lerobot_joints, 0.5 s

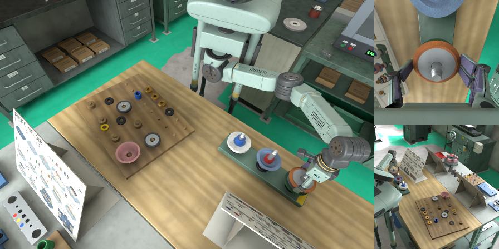R joints -79 106 81 57 81 106 127, 643 477 112, 0 0 -100, -95 31 0, 98. Torso joints 583. Base. Camera 1059 138 835, -54 -17 -82, -37 93 5
{"j1.pos": -78.5, "j2.pos": 105.6, "j3.pos": 80.8, "j4.pos": 56.9, "j5.pos": 81.3, "j6.pos": 106.0, "j7.pos": 127.1, "grip.pos": 82, "t1.pos": 583.0, "forward.pos": 0.0, "left.pos": 0.0, "turn_left.pos": 0.0}

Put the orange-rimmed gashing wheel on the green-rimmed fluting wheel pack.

{"j1.pos": -78.6, "j2.pos": 105.4, "j3.pos": 80.9, "j4.pos": 57.2, "j5.pos": 81.4, "j6.pos": 105.8, "j7.pos": 126.9, "grip.pos": 94, "t1.pos": 583.1, "forward.pos": -0.1, "left.pos": -0.1, "turn_left.pos": 0.0}
